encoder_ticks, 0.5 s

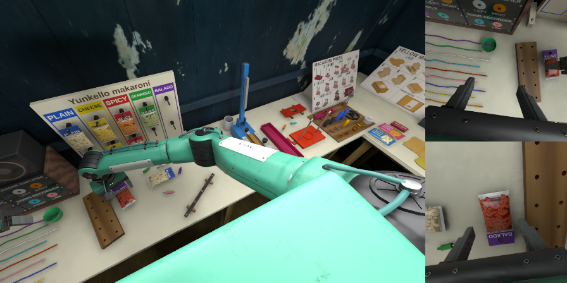R joints 62 -10 -88 59 62 -81 -126, 561 190 58, 0 -1 -100, -29 96 -1, 75. L joints 103 85 -119 130 64 -64 -129, 472 419 233, 34 0 -94, 0 -100 0, 73. Torso joints 702. Base. Camera 136 -17 748, 57 -28 -77, -43 -90 1
2749,1929,1042,2716,2752,1125,613,75,3221,3020,693,3524,2773,1324,575,73,702,0,0,2048

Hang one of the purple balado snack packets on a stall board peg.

2739,1921,1038,2696,2747,1136,609,70,3221,3020,693,3524,2773,1324,574,73,702,0,0,2048
